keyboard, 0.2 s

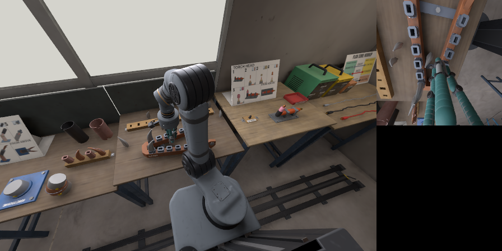R -95 607 422, 0 100 0, 92 0 -39, 25. Base. Camera 729, 0 76 65, 100 0 0

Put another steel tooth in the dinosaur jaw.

> a38 r4 s20 e1 x25
